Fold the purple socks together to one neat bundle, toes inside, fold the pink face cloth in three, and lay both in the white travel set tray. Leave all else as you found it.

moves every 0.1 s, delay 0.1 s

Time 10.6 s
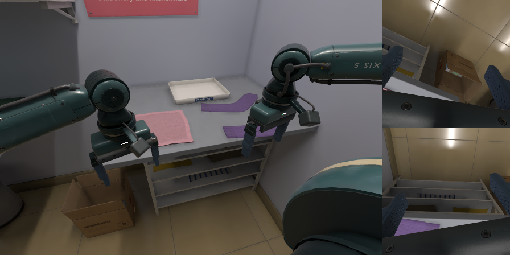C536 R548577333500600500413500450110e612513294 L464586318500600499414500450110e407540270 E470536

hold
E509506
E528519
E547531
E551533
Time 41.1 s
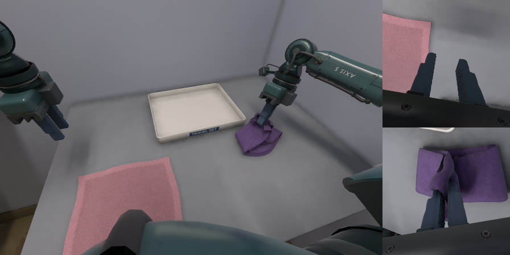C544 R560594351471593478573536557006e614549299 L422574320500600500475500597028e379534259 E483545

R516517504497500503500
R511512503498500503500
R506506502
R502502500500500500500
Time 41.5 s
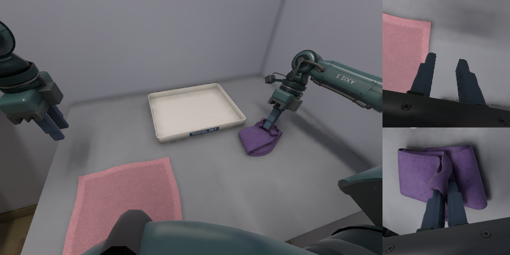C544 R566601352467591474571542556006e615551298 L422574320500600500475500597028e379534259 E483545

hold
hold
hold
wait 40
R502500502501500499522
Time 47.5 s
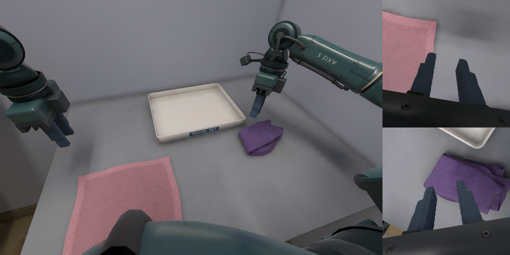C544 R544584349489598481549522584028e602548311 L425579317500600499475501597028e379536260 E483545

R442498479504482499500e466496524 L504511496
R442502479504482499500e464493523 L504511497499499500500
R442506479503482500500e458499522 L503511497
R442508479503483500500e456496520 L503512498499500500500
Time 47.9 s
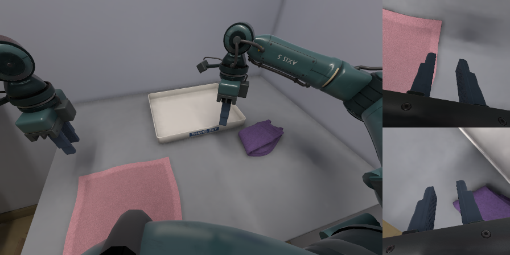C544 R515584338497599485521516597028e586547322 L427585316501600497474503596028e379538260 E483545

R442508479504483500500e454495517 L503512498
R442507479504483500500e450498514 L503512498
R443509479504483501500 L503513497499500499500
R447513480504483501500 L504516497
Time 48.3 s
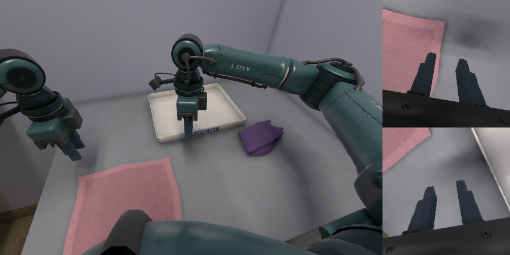C544 R493587330500599490498510599028e563546328 L428590315501600496474504596028e379541260 E483545

R453518482503484500500 L505519496
R468522488502488500500 L506522495
R483523494502493501500 L506522495499500500500
R493520497501496501500 L506518496
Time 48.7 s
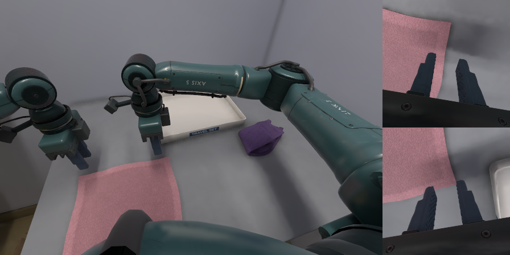C544 R476596324502600494477506597028e548550328 L430598313501600495474505596028e380545260 E483545

R496514498500497501500 L505512497
R498507499 L502506498
hold
hold
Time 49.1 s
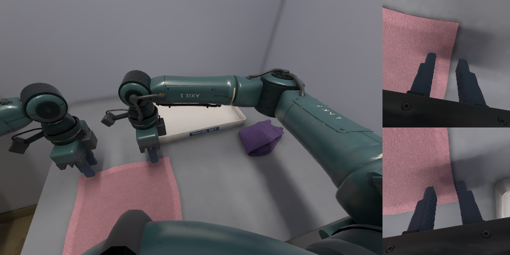C544 R474601323501600495474506596028e548552328 L432603312501600495474505596028e380547260 E483545

hold
R500501500 L500501500
R500506500 L500506500
R500512499 L500512499
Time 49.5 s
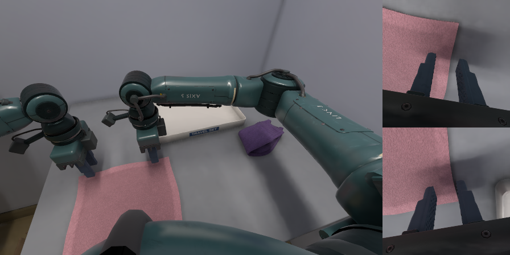C544 R474603323501600495474505596028e548552328 L432605312501600495474505596028e380547260 E483545

R500514499 L500514499
R500512499 L500512499
R501509499 L501509500
R500507500 L500507500
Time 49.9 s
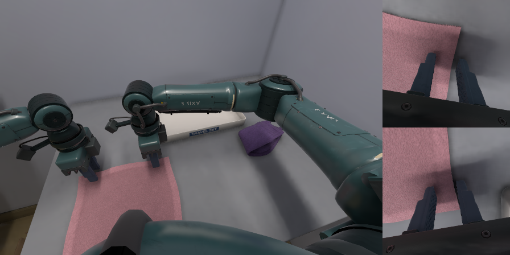C544 R474607323501600495474506596028e548555327 L432609311501600495474505596028e380550259 E483545

R500505500 L500505500
R500504499 L500503500
R500503500 L500503499
R500503500
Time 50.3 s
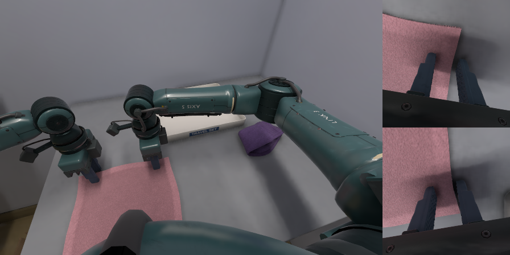C544 R474609323501600495474505596028e548556327 L432610311501600495474505596028e380550259 E483545

R500503500
R500503500 L500503500
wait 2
R500503499501500500472 L500503499500500500471
R501503498 L500503498
L501503497
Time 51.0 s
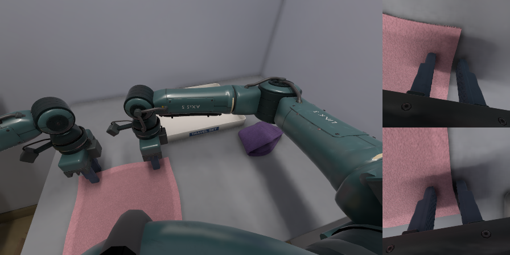C544 R474609322501600495474505596021e548556327 L432610311501600495474505596024e380550259 E483545

R501503499 L500503498
L500503498
R501504499 L500504497
L500505498
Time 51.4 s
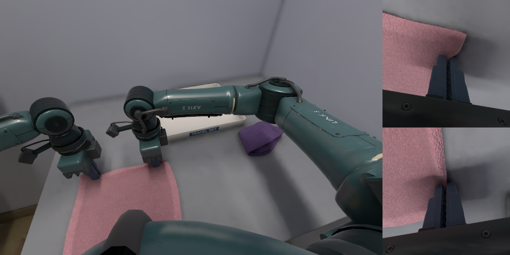C544 R474609322501600495474505596003e548556327 L432610310501600495474505596002e380550259 E483545

hold
hold
R498498503501499500500 L498499500501499501500
R495491507503498500500 L495492503503498501500
R490481512506497501500 L491483508506497502500
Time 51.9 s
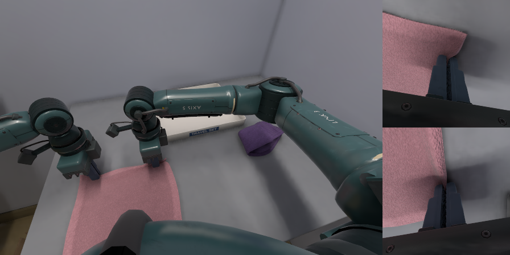C544 R473608322500600497473503596003e547554327 L432609310501600497473503596002e379549258 E483545

R486475516509496502500 L489476512508496503500
R482476523510496503500 L485477517510496503500
R479480529510496504500 L482481522510496504500
R477485533511496504500 L479485528511496504500
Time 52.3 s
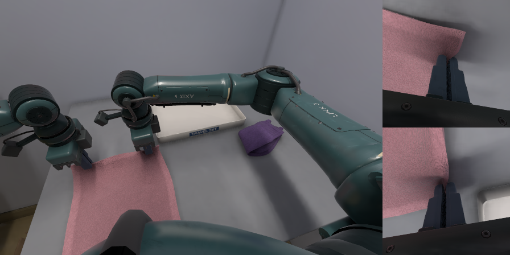C544 R467598331497600509467490594003e542547328 L426600317497599510468490594002e377545256 E483545

R478489535512496504500 L480488531512496504500
R482492533512498504500 L483492530511498504500
R487494528510499504500 L488494527510500504500e502495504
R491496521508500504500 L492496521508500503500
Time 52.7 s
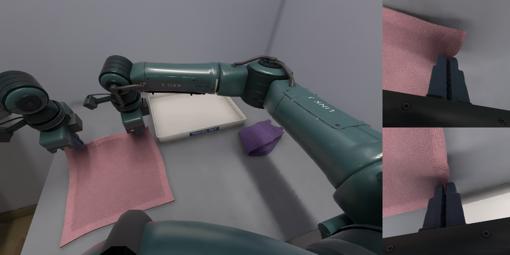C544 R458593345491596525465473590003e537544327 L418595330490596525465473590002e378544257 E483545

R494498514506500503500 L494497514506500502500
R497499507 L497499507
hold
hold
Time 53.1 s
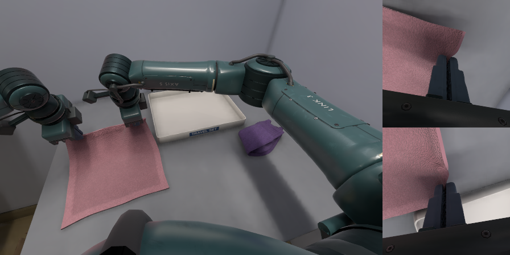C544 R456592350488594532465466587003e537544327 L416594335488594532466466588002e378543257 E483545

hold
hold
R504502491 L503502491
R507504482 L507504481501499500500
R509506474 L509506473
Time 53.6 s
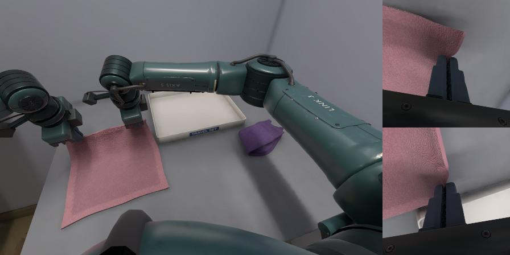C544 R457593346487594532465466587003e539544327 L417595331488594532465465587002e377544255 E483545

R511508470500499500500 L511508469
R512510470501499500500 L512510468500499501500
R512512470501499501500 L512513469
R511516473 L511516474
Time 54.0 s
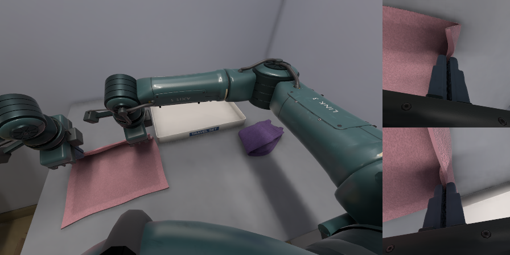C544 R462597333486593533465464586003e543547328 L423599317486593533465464587002e374546249 E483545

R509517479 L509518478501499500500
R506516485 L506517484
R504514489 L504514489500500500500
R502508494 L502508494
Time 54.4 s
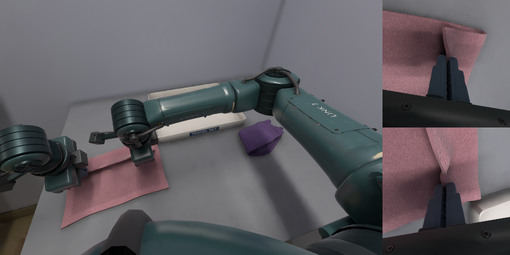C544 R466605325486593533464465586003e545551328 L426607309486593533464464586002e373550246 E483545

hold
hold
hold
R500499499498500499525 L501499499498500499526
R501498497496500498500 L502498498495500498500
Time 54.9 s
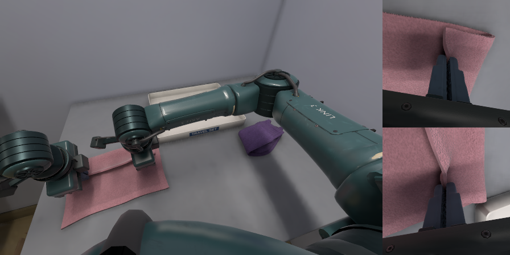C544 R466605325487594532464465587005e545551327 L426607309486594533464465586002e373550246 E483545

R501498497495500498500 L502497497495500498500
R502498496495500498500 L501498496495500498500
R503498494494500497500 L502499494494500497500
R504498491493500496500 L504498490492500497500
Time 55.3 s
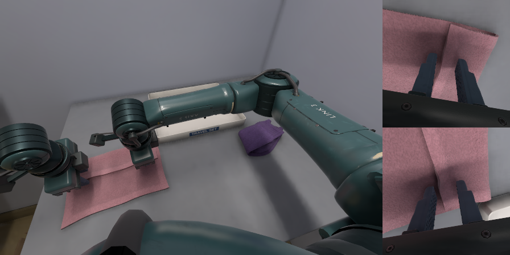C544 R466604323490596525463473589028e544551327 L427606307490596525463473589028e373549247 E483545

R507496484490500496500 L506496483490500496500e500494501
R510493476488500496500 L509493477488500495500e499493500
R512492470490500496500 L511492470490500496500e499496497
R513492468493500497500 L512493467493500497500e497497493
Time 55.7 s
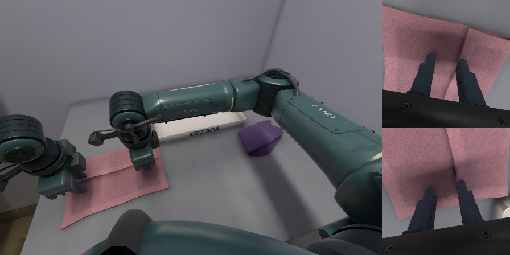C544 R470601313496600509462491592028e545551327 L431603297497600509462491592028e373547247 E483545

R512496471 L510496470
R510500477499501499500 L507500476498501500500
R507502483499501499500 L505502483499501500500
R504502487 L504502488
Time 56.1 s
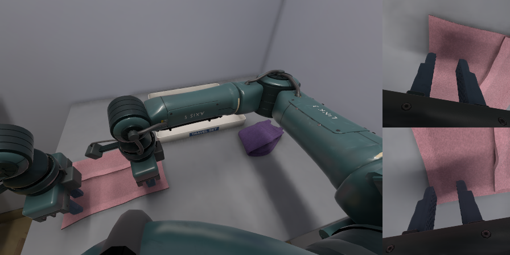C544 R475601303498600506462494593028e545552327 L434603287498600505463494593028e372547243 E483545

R502501493 L502501494
R501500498
L500500500
hold
R500501501 L500501500
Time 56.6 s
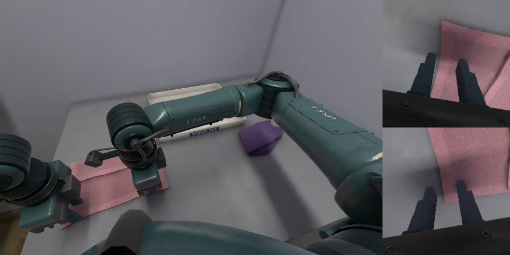C544 R476601301498600505462495593028e545552327 L435603284498600505463494593028e372547243 E483545

R500506501 L500507501
R500512501 L500512502
R499513500 L499512502
R499512500 L499511502
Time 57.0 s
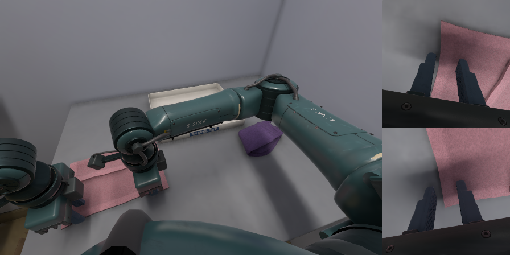C544 R475605301498600505463495593028e545554327 L434607285498600505463495593028e372549243 E483545

R500509500 L500509501
R500507500 L500507500
R500505500 L500505500
R500503500 L500503500
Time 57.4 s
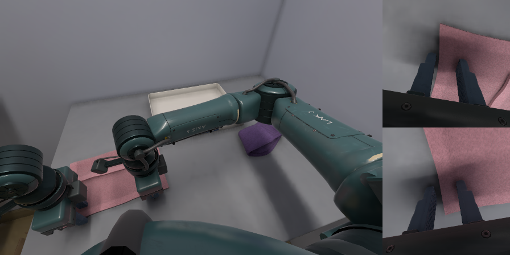C544 R475608301498600505463495593028e545556327 L434610285498600505463494593028e372550243 E483545

R500502501 L500502500
R500503500 L500502500
R500502500
L500502500
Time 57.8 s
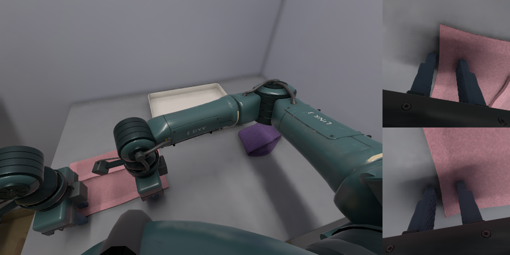C544 R475609301498600505463495593028e546556327 L434610285498600506463494593028e372551243 E483545

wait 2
R500501501500500500472 L500502501499500500490
R499501502 L499502502499500500490
L499502502500500500490
R499501501 L499502501500500499490
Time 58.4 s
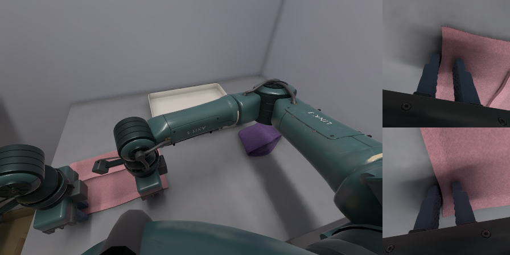C544 R475609302498600505463494593005e546556327 L434610286498600506463494593014e372551243 E483545

R499502502 L499502501499500499491
R500502502 L499503501499500500495
R500502502
hold
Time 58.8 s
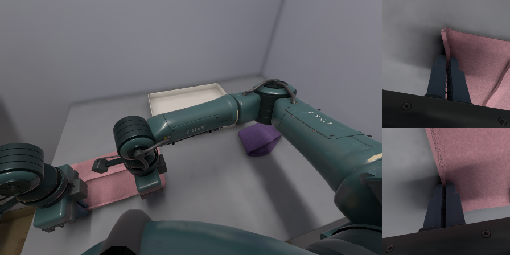C544 R475609303498600505462494592003e545556327 L434610287498600506463494593004e372550243 E483545

hold
hold
R499494504499500499500 L499495504498500499490
R497486508497501498500 L497487508497500499500
R494479513496501498500 L495481513496501499500
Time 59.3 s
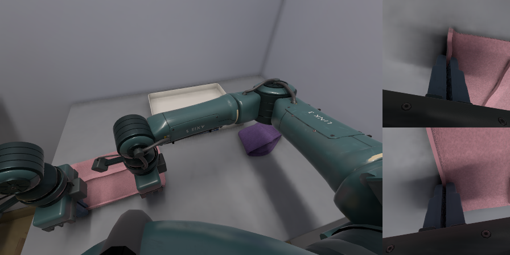C544 R474607304499600504463496593003e545554327 L434608288499600504463496593003e372549244 E483545

R493477518496501498500 L494478518495501499500
R490480525495500498500 L492480524495500498500
R488485529494500498500 L489484529494500497500
R488490532494500498500 L487490532494500497500
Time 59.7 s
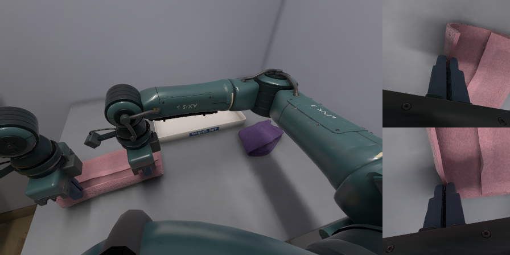C544 R471598313502600496463504593003e542550327 L430600297501600496463504593003e374546250 E483545

R487496533493500497500 L487496533494500498500
R488503532492500497500 L488503533492500498500
R488509530492500497500 L488508531491500497500
R490513527493500497500 L490513526493500497500
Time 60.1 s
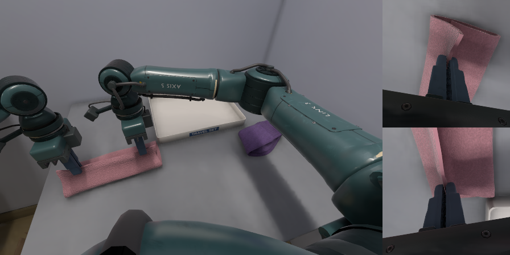C544 R464598328506598483464518591003e534549326 L424599313507598483464519591002e380547259 E483545

R492515521495500497500 L491515521495500498500
R495515515497500498500 L494515515496500499500e510503513
R497513510498500499500 L496512510497500499500
R498507505 L498506505
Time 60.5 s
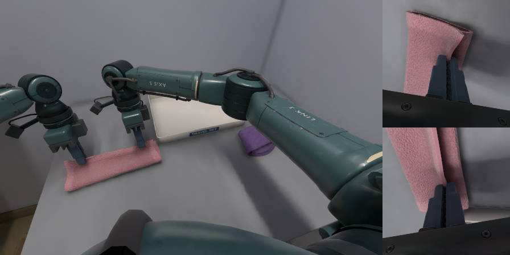C544 R462603335509597477464525590003e527551323 L422605319509597476465525590002e384549265 E483545

hold
hold
L500500500
R500500500500500500540 L500500501500500500540
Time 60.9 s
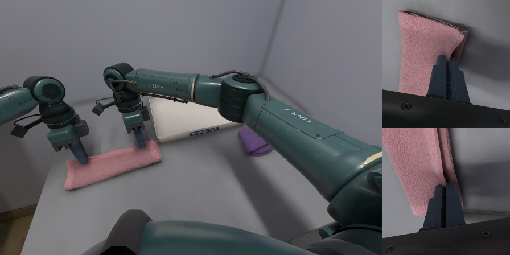C544 R461604336509597477464525590003e526551323 L421606320509597476465526590002e384549266 E483545

R499499501501500501540 L499499502502500501540
R499498503503500501536 L499498503504500502539
R499497504505500502500 L499497503505500502500
R498498504505500502500 L498497504505500502500
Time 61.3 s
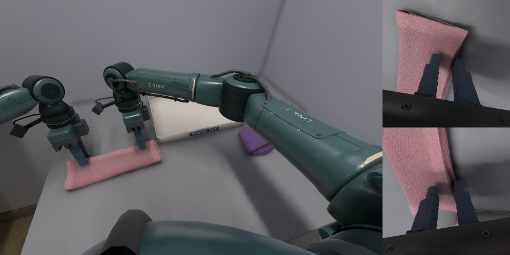C544 R461603337508598480464522591031e528550324 L421605321508598480464522591027e384548265 E483545

R497498509508500503500 L496497509508500503500
R495495513511500504500 L495495513511500504500
R498484510511500505500 L495485507511500504500
R502476503509503504500 L496476499510503503500
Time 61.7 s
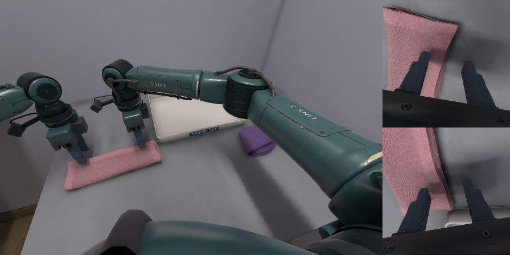C544 R460601341503600493463508593045e531547325 L419603325503600493464508593044e382546262 E483545

R506481498503517502500 L497481494508517501500
R508491495498532501500 L498492491506532499500
R509497493495538502500 L498497488505538499500e489496482
R510498491495539502500 L498498485505539499500
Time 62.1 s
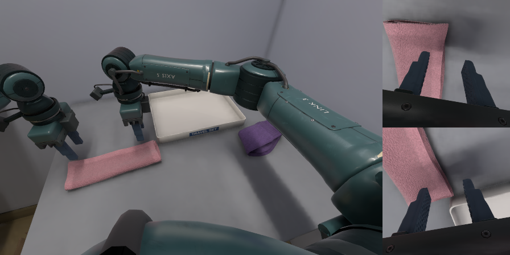C544 R462594340498600496495504600045e537546327 L418596322502600504496496600044e377544255 E483545

R511499490495539501500 L498498484505539499500
R511499490495539501500 L498499484504539499500
R510500490495540501500 L498500485504539499500
R509501491495539501500 L498501487505538498500
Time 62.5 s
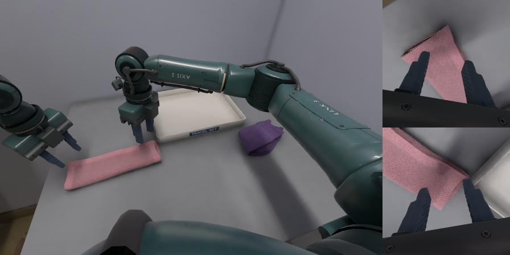C544 R467594335492599491552512585045e546549328 L417596315508599509552489585044e373544246 E483545

R509504492496535502500 L498504487504535498500
R509507493497531502500 L498507487503531498500
R506509496498524502500 L499510492502524498500e497499491
R502510498499518502500 L499510498502518499500e499499497
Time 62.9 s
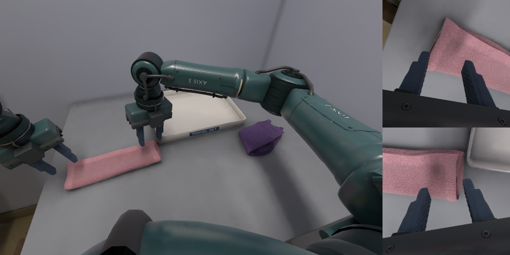C544 R471596332485598492586518548045e554552328 L416598310516598508586482548044e370545240 E483545

R500507499499510501500 L500507500501510499500e500503499
L500503500
hold
hold
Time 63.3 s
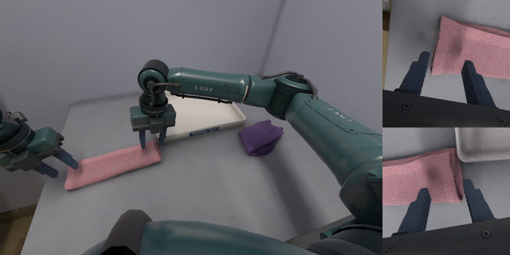C544 R471598332482598493591519537045e555554328 L416600309518598507591480537044e370546240 E483545

R500502500 L501501501
R500508501 L502507502
R499514501 L502514502
R499515501 L502515502
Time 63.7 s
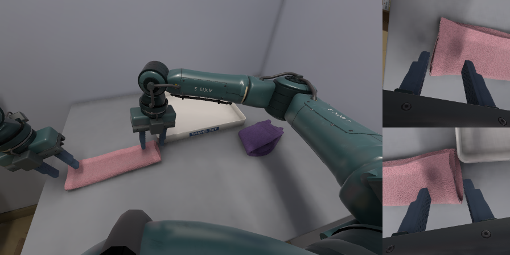C544 R471601332482598493591519537045e554555327 L417602310518598507591481537044e371547240 E483545

R500513500 L501509502
R500510500 L501506501
R500508500 L501506500
R499506500 L501505500
